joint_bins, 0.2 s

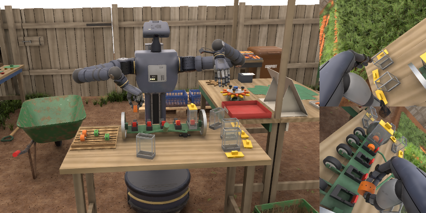R joints 86 55 -77 105 114 -72 -40, 475 -159 198, 0 0 -100, 3 100 0, 17, tips 15 29 124, 23 61 125, 7 61 125, -10 42 56, -22 42 51. L joints 109 76 -78 120 84 -87 42, 466 321 315, 0 1 -100, -100 4 0, 96, tips 15 12 123, 21 -106 124, 4 -106 125, -13 -107 122, -28 -104 102. Torso joints 653. Base. Camera 2091 -179 750, -94 9 -33, 10 99 -1

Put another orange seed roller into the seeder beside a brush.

130 109 119 132 116 143 148 6 128 128 128 128 128 128 128 128 128 128 128 128 128 128 128 128 128 128 128 128 127 128 255 128 128 128 128 128 128 128 128 128 128 128 128 128 128 128 127 128 128 128
